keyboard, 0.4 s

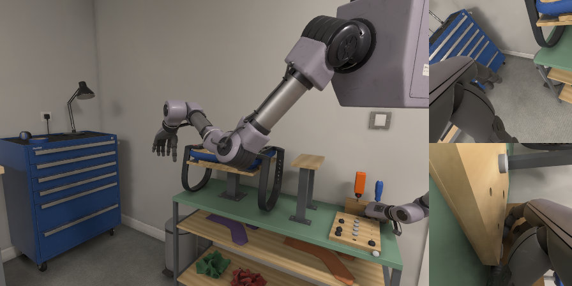R 792 553 1079, 39 65 65, -76 -16 63, 19, tips 16 23 109, 23 70 110, 5 43 74, -11 40 66, -27 38 60. L -183 226 960, 0 100 0, 49 0 -87, 96, tips 15 12 123, 26 -105 124, 5 -106 125, -16 -106 122, -40 -102 103. Base. Camera 1263, 0 17 99, 100 -2 0

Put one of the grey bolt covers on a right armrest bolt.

R> x8 thumb 0 7 0 index 0 -5 0
